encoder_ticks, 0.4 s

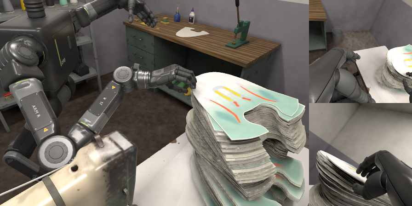R joints 41 41 -43 122 -16 -62 63, 567 -186 352, 82 -1 -57, 57 -1 82, 24, tips 15 27 124, 21 67 125, 4 67 125, -12 67 122, -28 69 109. L joints 109 46 -65 134 74 -92 143, 391 79 500, 36 -69 -62, -80 -57 17, 96, tips 15 12 123, 21 -106 124, 4 -106 125, -13 -107 122, -28 -104 102. Torso joints 329. Camera 470 -834 735, -3 82 -58, 100 4 1
2509,2517,1564,3439,1861,1342,2770,24,15,27,124,21,67,125,4,67,125,-12,67,122,-28,69,109,3284,2576,1306,3570,2887,996,3678,96,15,12,123,21,-106,124,4,-106,125,-13,-107,122,-28,-104,102,329

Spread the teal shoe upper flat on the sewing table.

2525,2514,1571,3394,1877,1378,2767,25,15,27,124,21,67,125,4,67,125,-12,67,122,-28,69,109,3284,2576,1306,3570,2887,996,3678,96,15,12,123,21,-106,124,4,-106,125,-13,-107,122,-28,-104,102,329
